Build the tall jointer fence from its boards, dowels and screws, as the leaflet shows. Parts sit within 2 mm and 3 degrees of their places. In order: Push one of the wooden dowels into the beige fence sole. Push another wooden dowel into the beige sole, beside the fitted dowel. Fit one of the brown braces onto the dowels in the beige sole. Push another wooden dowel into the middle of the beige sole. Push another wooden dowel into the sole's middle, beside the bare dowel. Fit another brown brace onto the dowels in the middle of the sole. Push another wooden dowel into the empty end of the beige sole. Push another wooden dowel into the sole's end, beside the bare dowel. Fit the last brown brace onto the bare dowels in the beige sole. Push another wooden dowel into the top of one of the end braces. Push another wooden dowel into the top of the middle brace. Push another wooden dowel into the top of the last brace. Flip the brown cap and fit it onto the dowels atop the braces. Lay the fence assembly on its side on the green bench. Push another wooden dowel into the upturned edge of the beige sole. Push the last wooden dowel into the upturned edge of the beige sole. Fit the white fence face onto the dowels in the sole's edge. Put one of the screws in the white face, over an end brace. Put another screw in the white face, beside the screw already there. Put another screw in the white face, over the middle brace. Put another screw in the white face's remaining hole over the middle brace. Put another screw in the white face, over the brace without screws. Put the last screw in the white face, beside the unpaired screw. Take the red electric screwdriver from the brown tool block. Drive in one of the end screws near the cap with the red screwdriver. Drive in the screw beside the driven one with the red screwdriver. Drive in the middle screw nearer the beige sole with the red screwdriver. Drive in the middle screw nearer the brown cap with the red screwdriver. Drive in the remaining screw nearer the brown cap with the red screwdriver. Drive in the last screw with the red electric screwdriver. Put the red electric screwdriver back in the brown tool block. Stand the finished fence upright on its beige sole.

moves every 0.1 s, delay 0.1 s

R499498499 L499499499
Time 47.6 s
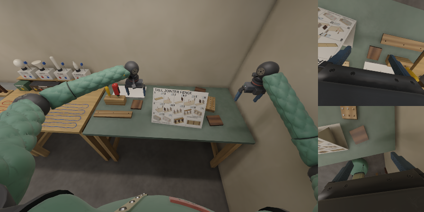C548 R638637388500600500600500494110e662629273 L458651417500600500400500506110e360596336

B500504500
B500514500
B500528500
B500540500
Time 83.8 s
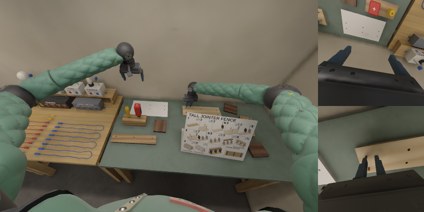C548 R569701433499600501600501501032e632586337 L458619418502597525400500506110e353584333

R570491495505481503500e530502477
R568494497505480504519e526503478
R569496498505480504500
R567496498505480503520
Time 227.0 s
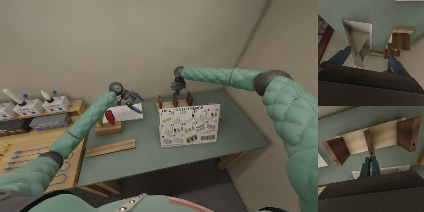C548 R538672439500600500598500519006e619575349 L472659395570571496506500600110e368651293

hold
R501498498
hold
hold
hold
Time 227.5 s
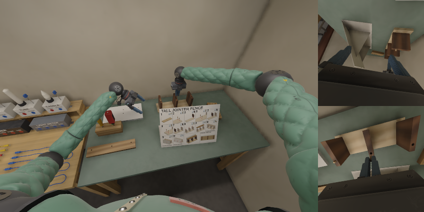C548 R538672439500600500598500519006e619575348 L472659395570571496506500600110e368651293

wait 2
R501504499
R501510499
R501512499
R501509499501500499500
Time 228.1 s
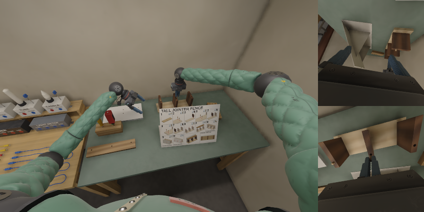C548 R538676439500600500598500519006e618578348 L472659395570571496506500600110e368651293

R501507499
R500506498500500500500e488506504
hold
R501501498
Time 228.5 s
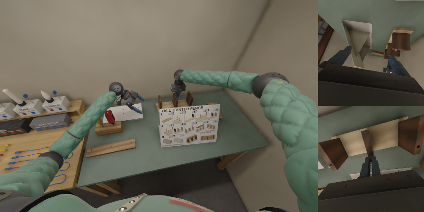C548 R538678439500600500598500519006e617578349 L472659395570571496506500600110e368651293

hold
hold
R501504498
R501506498500500500510
R501505498500500500507
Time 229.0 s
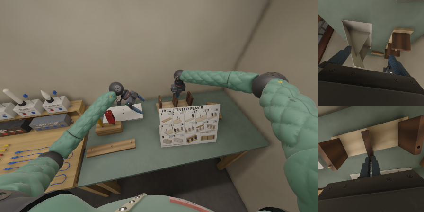C548 R538679439500600500598500519006e617578349 L472659395570571496506500600110e368651293

hold
hold
hold
R501492498
